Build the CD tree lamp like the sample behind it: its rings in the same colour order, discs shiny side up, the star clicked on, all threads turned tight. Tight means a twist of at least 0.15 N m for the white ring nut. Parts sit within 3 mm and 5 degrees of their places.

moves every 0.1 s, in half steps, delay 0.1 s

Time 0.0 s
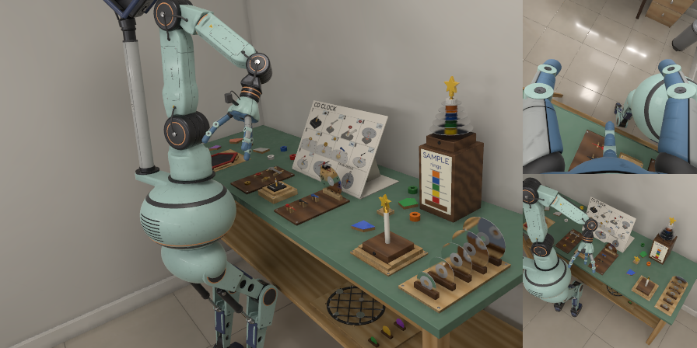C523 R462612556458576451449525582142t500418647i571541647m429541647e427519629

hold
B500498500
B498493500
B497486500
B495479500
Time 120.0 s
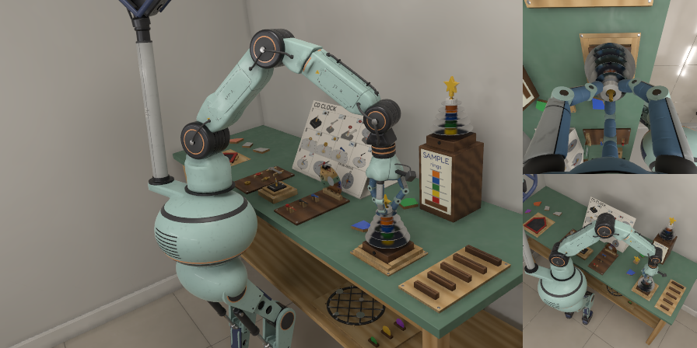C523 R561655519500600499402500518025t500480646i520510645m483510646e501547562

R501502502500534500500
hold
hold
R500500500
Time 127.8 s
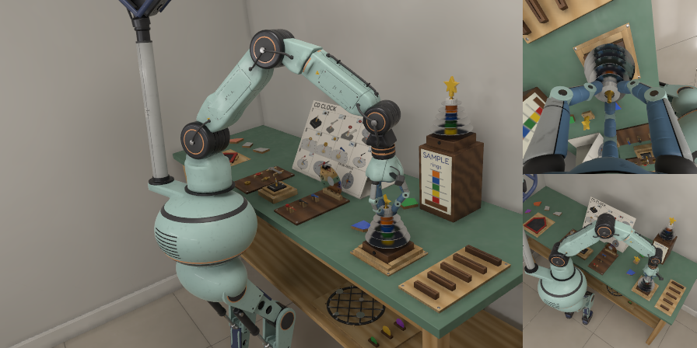C523 R561655519500600500407500538024t500480646i517510646m483510646e501548562

hold
hold
R500498500500496500500t500511495i487491493m513490493
R500498500500490500500t500504499i495497498m504497498
R500498500500480500500t500499500i501501500m499501500
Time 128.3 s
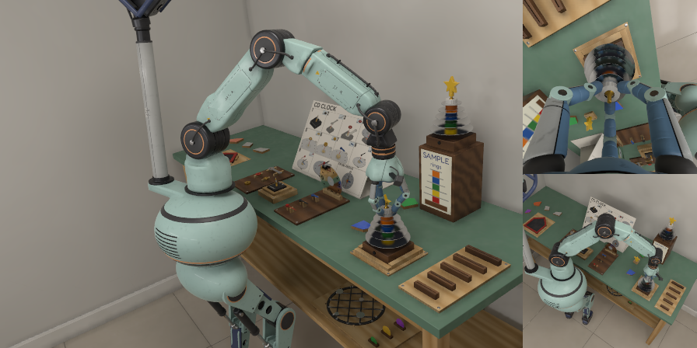C523 R561655519500600500407500537024t500479646i517510646m482510646e501548562

R500498500500464500500t500497500i503501500m498502500
R501500502500432500500t500497500i503501500m498502500
R501500502501404502500
R500500500501392502500
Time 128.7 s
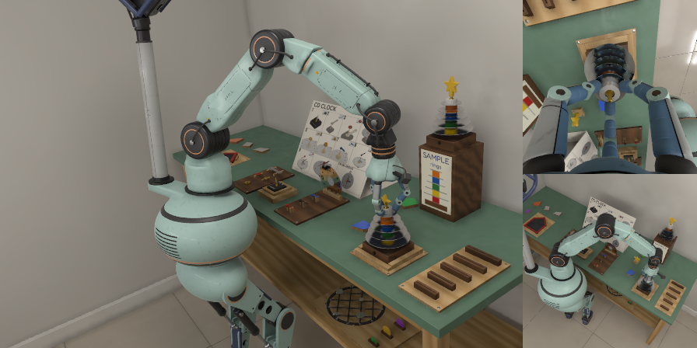C523 R561655519500600500400500498031t500476646i520512647m480512646e501548562

R500500500500388500500t500499500i502501500m498501500
R500498500500388500500
R500498500501390502500t500499500
R500500500501388502500t500499500m499500500
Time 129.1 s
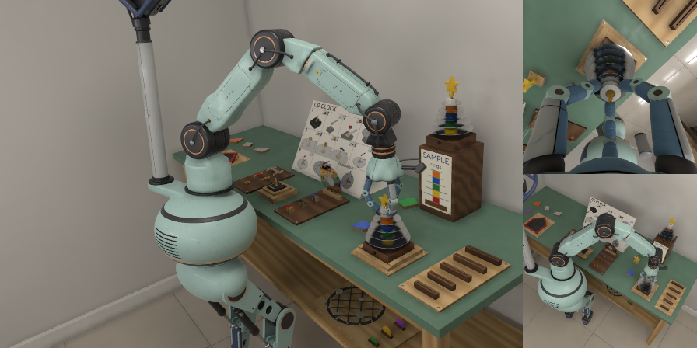C523 R561655519500600500426500432034t500475646i522513647m479513646e501547562

R500502500501390502500
R500500500500390500500t500499500m499500500
R500500500500388500500
R499500498501388502500
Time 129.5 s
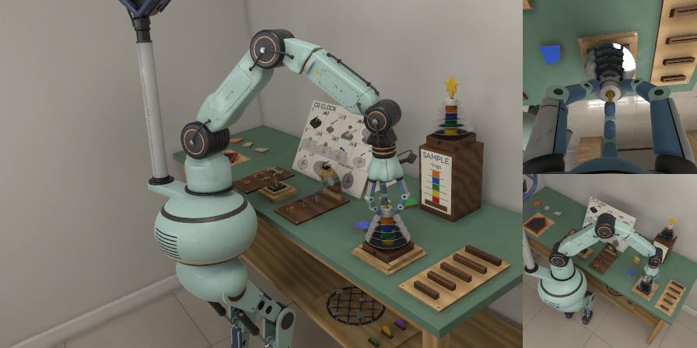C523 R561655519500600499511499401036t500474646i522513647m478513646e501547562

R500500500501388502500
R500500500501388502500
R500500500501390502500
R500500500501388502500
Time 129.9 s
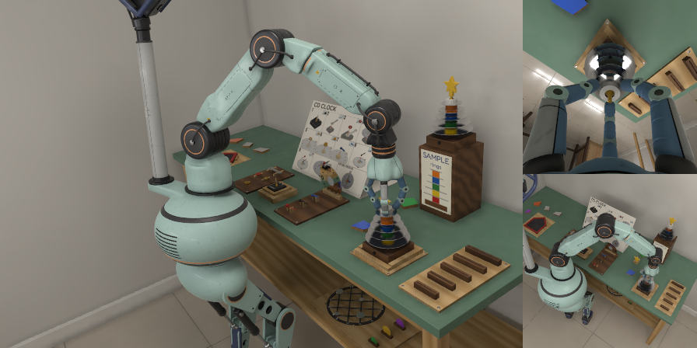C523 R561655519500600499582500442036t500474646i522513647m477513646e501548562

R500500500501390502500
R500500500500388500500
R500500500502388499500
R500500500501390502500
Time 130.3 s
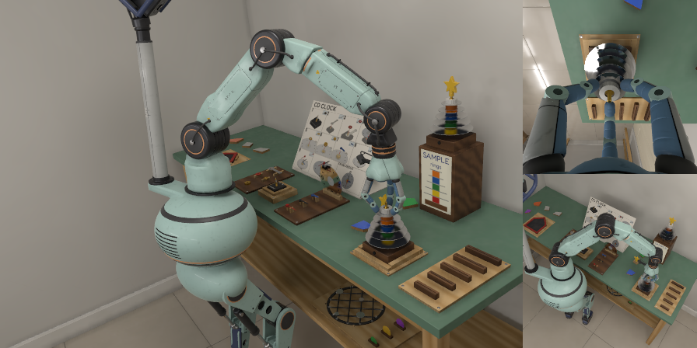C523 R561655519500600499599500512036t500474646i522513647m477513646e501547562

R500500500501388502500
R500500500501388502500
R500500500500390500500
R500500500500390500500
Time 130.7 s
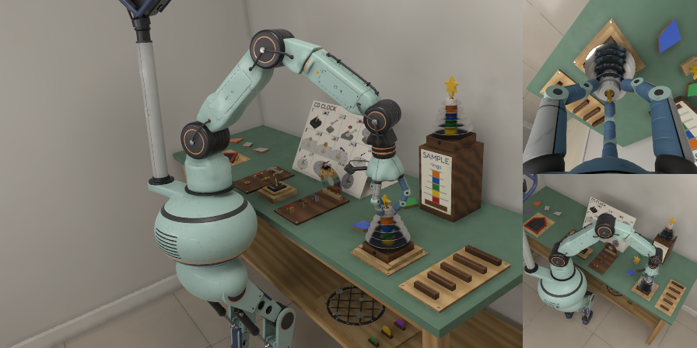C523 R561655518500600500549500587036t500474646i522513647m477513646e501548562

R500500500501390502500
R500500500501388502500
R500500500500392500500t500504500i496497500m504498500
R500500500500414500500
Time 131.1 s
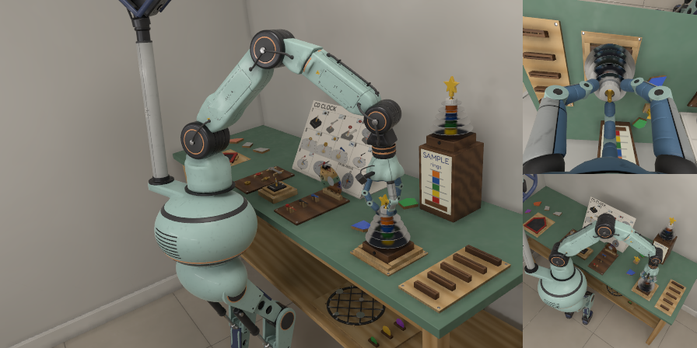C523 R561655519500600500469500595036t500474646i522513647m477513646e501548562

R500500500500442500500t500504500i496497500m504498500
R500500500500470500500t500504500i496497500m504498500
Rt500499500i500500499m504498500
Rt500501500i498499499m501500500
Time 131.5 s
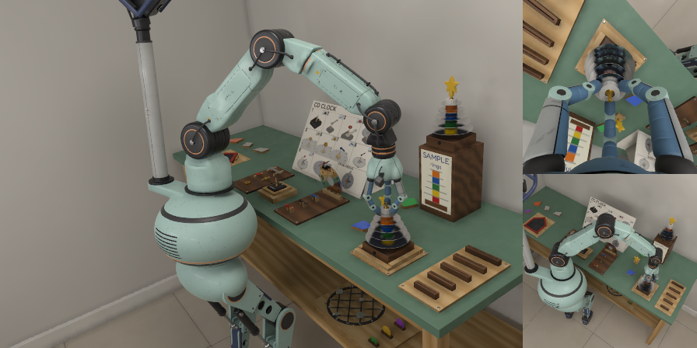C523 R561655518500600500437500578028t500478647i519511647m481511647e501548562

Rt500506497i491495496m507496496
R500500500500504500500t500511495i485491493m512493493
R500500500500524500500t500511495m513492493
R500500500500548500500t500510496
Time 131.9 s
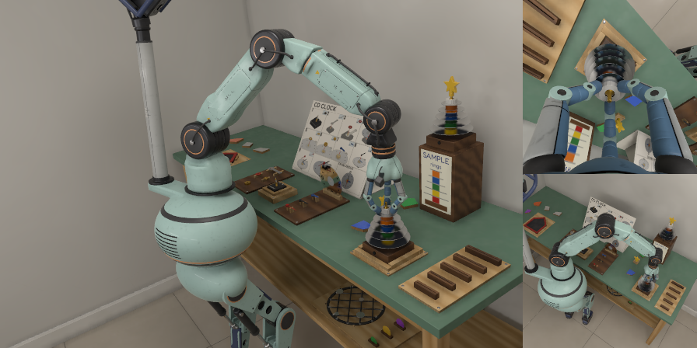C523 R561655518500600500440500580025t500479646i518510646m482510646e501548562

R500500500500576500500
R500500500499598498500
R500500500499608498500t500510496i486493493
R500500500500610500500t500512495i484492492m515491492
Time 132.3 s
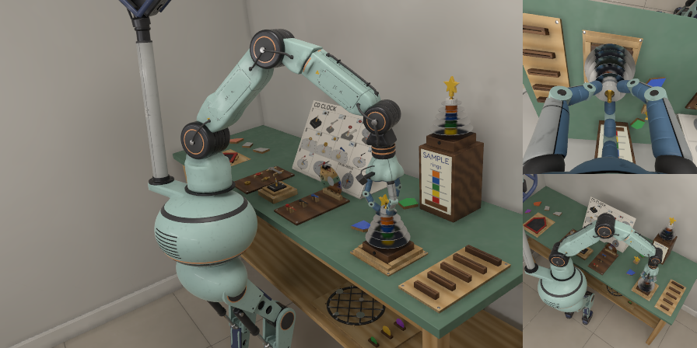C523 R561655519500600500507500600025t500479646i518510646m482510646e501547562

R500500500500610500500t500513495i482491491m517490491
R500500500499612498500t500514494i481490490m518489490
R500498500499612498500
R500500500500610500500
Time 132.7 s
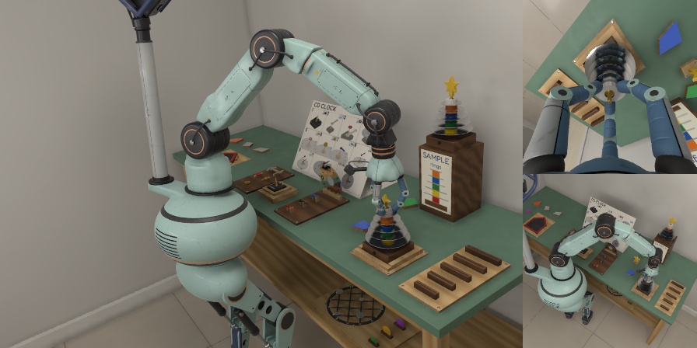C523 R561655519500600500578500562025t500479646i518510646m482510646e501547562

R500500500500610500500
R500498500499610498500
R500500500499612498500
R500500500500610500500
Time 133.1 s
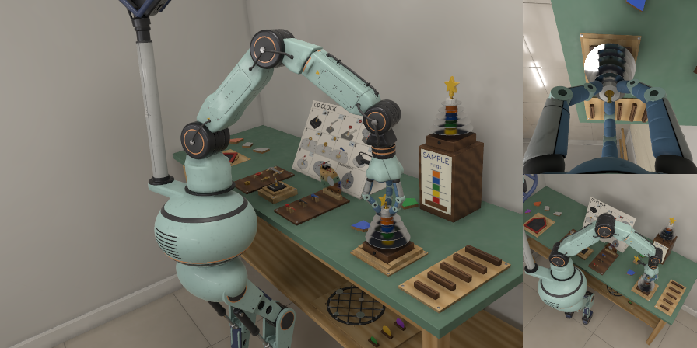C523 R561655519500600500599500484025t500479646i517510646m482510646e501548562

R500498500500610500500
R500500500499610498500
R500500500499612498500
R500498500500612500500
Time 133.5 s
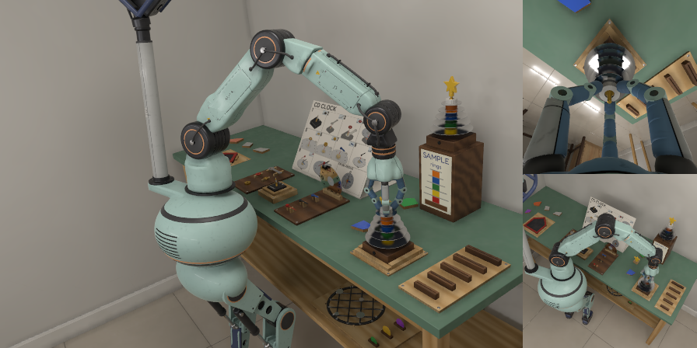C523 R561655518500600500563500422024t500479646i517510646m482510646e501548562

R500500500500610500500
R500500500499610498500
R499498503497610499500
R501500502498608501500
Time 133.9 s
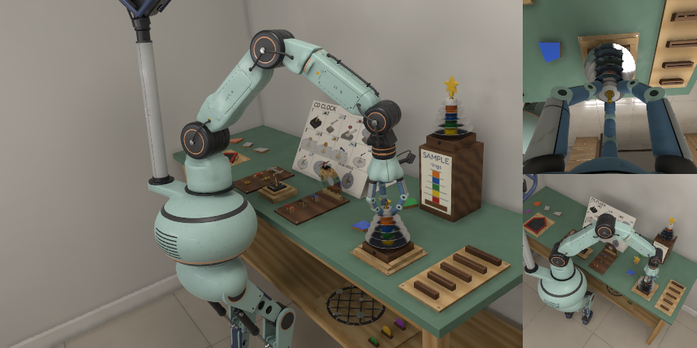C523 R561655518500600500475500403024t500479646i517510646m482510646e501548562

R500500500500610500500
R500500500499612498500
R500500500499610498500
R501500502499610498500
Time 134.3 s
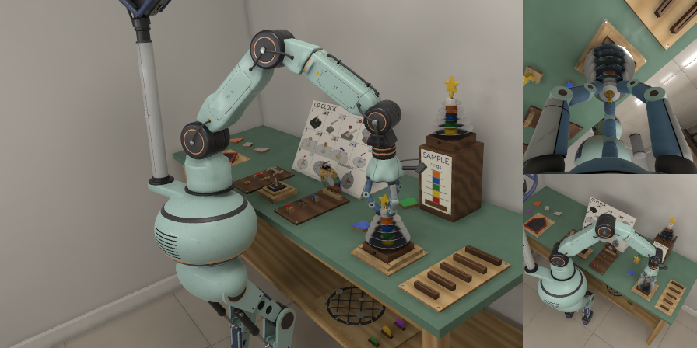C523 R561655518500600500417500444024t500480646i518510646m482510646e501548562

R501500502500610500500
R501500502500606500500
R500500500500586500500i481491490m517488490
R501498502500560500500
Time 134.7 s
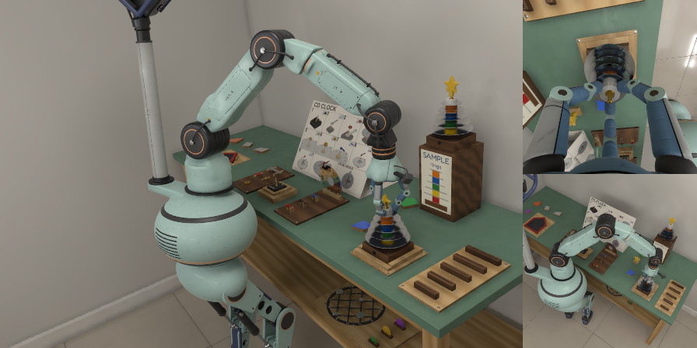C523 R561655518500600500402500520024t500480646i518510646m483510646e501548562

R501500502500532500500
Rt500509496i487495494m512491494
hold
Rt500511496i485493493m514490493
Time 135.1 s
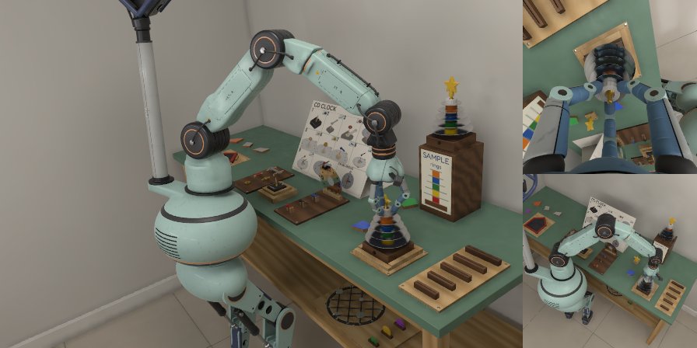C523 R561655519500600500408500539025t500479646i517511646m482510646e501548562

Rt500512495i483492492m516490491
Rt500514494i481491491m518489490
Rt500511495i486493493m514491492
R500500500500496500500t500503499i495498498m505497498
R500500500500490500500t500499500i501501500m499500500
R500498500500480500500t500497500i503501500m497502500
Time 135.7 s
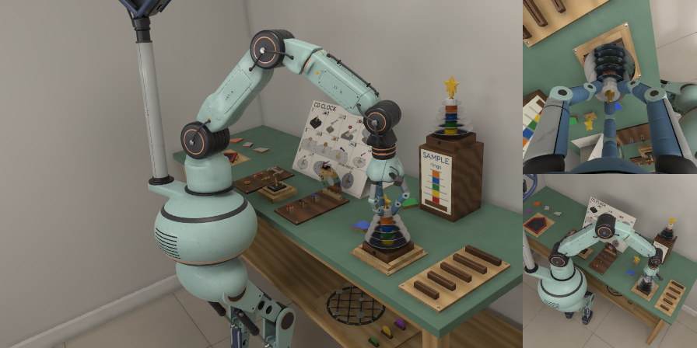C523 R561655518500600500407500536027t500478646i518511647m481510646e501548562

R501498502500464500500t500496500i503501500m497502500
R501500502500436500500
R500500500500412500500t500499500
R499500498500398500500t500499500i502501500m499501500
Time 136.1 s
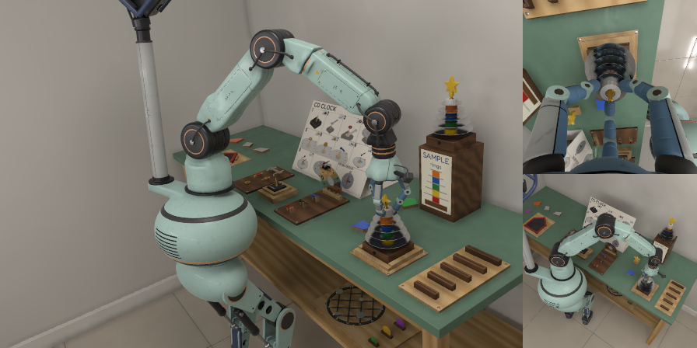C523 R561655519500600500400500492033t500475646i521512647m479512646e501548562

R499498498501396502500m499501500
R500498500501396502500
R501500502500396500500
R500500500500398500500
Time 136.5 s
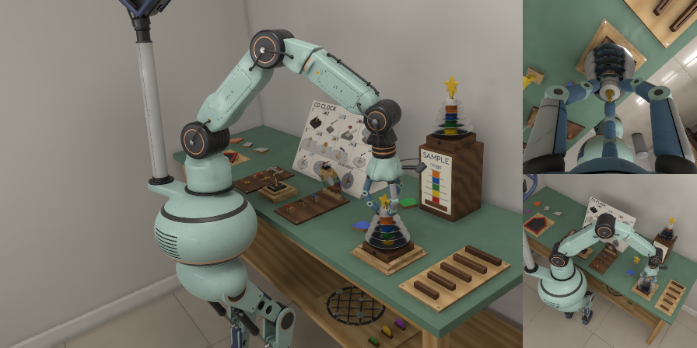C523 R561655519500600500428500431035t500474646i522513647m478513646e501548562

R500500500501396502500t500499500
R500500500501396502500
R500502500500398500500
R500500500500398500500
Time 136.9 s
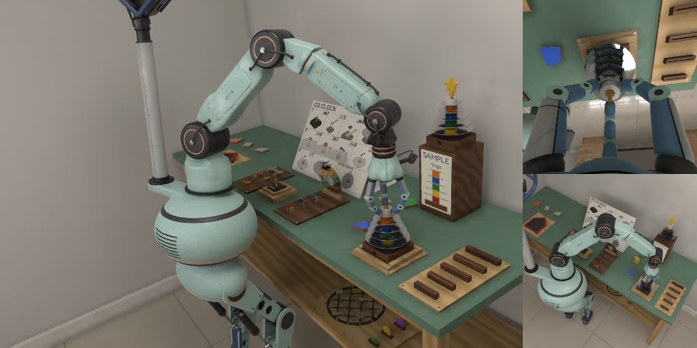C523 R561655519500600500507500400036t500473646i522513647m478513646e501548562

R500500500501396502500
R500500500501394502500
R500500500501396502500
R500500500501396502500
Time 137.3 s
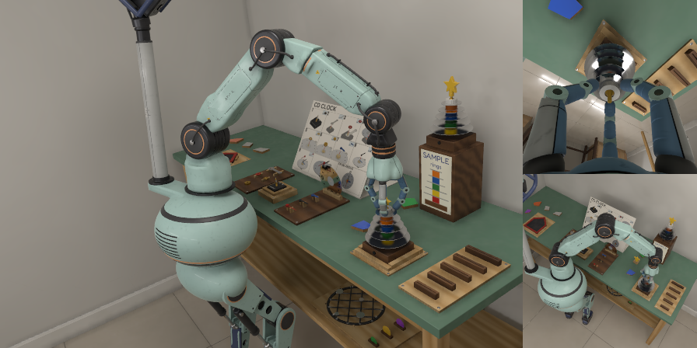C523 R561655519500600500575500434036t500473646i522513647m478513646e501548562

R500500500500396500500
R500500500500398500500
R500500500501398502500
R500500500501396502500
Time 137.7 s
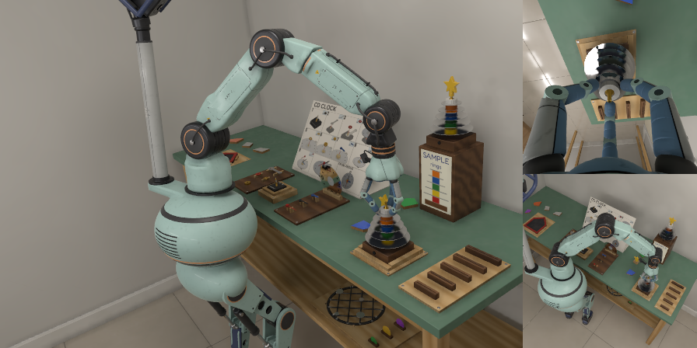C523 R561655519500600499600500505036t500473646i522513647m478513646e501547562

R500500500501396502500
R500500500501398502500
R500500500501398502500
R500500500500398500500
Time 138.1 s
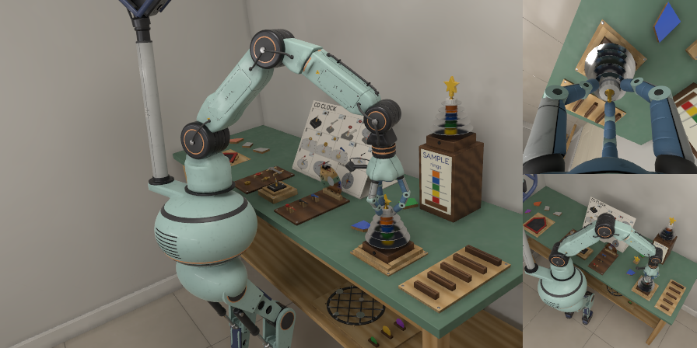C523 R561655519499600500567501574036t500473646i522513647m478513646e501548562

R500500500500396500500
R500500500501396502500
R500500500501398502500
R500500500500396500500
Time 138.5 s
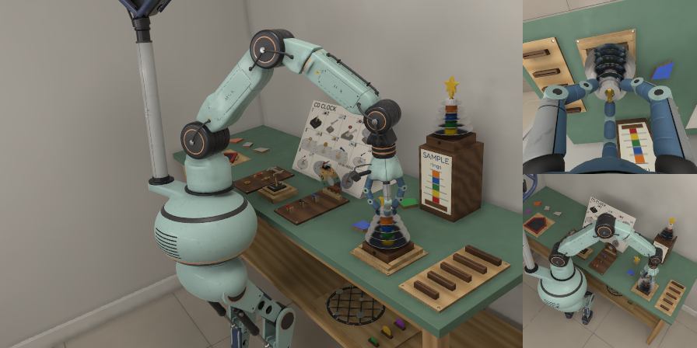C523 R561655519499600500496500600036t500473646i522513647m478513646e501548562

R500500500500400500500t500504500i496497500m504498500
R500500500501420502500
R500500500501446502500t500504500i496497500m504498500
R500500500500472500500t500504500i495498500m504498500
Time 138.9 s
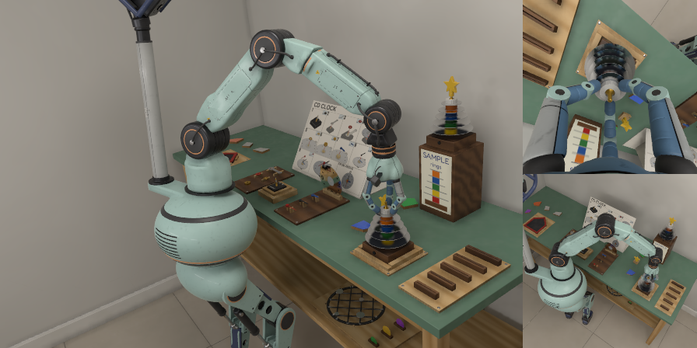C523 R561655519499600500440500580029t500477646i519511647m481511646e501548562

Rt500504500i499500500m499500500
Rt500501500i498499499m501499499
Rt500505497i491494495m509495496
R500500500500504500500t500511495i483490491m517491492
R500500500500522500500t500518491i476485485m524487486
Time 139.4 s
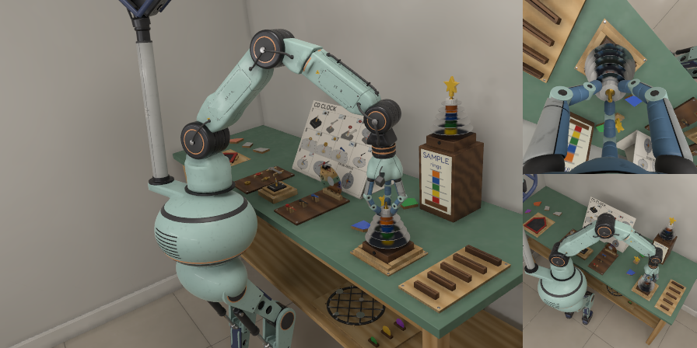C523 R561655519500600500437500578027t500478646i518511647m481511646e501548562

R500500500500548500500t500520490i474485483m526486484
R500500500499578498500
R500498500499598498500m524487485
R500498500500608500500
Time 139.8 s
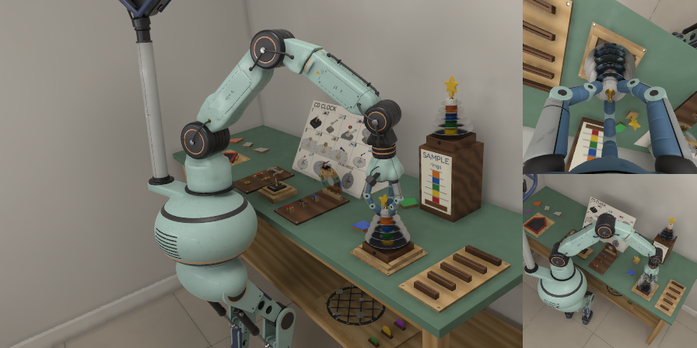C523 R561655519500600500477500597024t500479646i518510646m483509646e501548562

R500500500500610500500m524488485
R500500500499610498500
R498498501499610498500
R498498501499610498500
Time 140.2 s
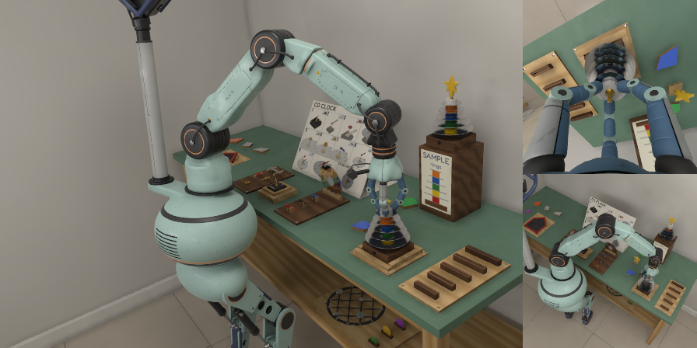C523 R561655518500600500546500589024t500479646i518510646m483509646e501548562

R500500500500612500500
R500500500500610500500
R500500500499610498500
R501500502499608498500
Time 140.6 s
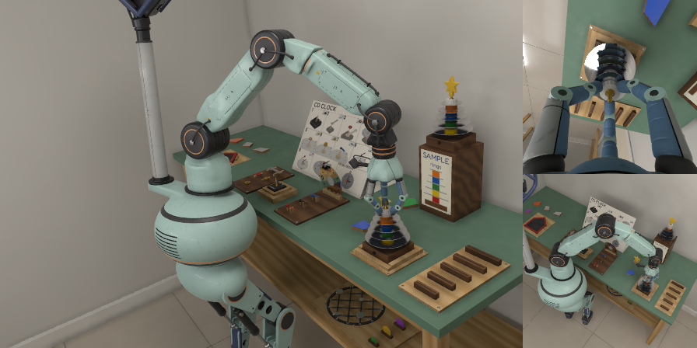C523 R561655518500600500597501525024t500480646i518510646m483509646e501548562

R501500502500610500500
R501500502500610500500
R500500500499612498500
R500500500499612498500
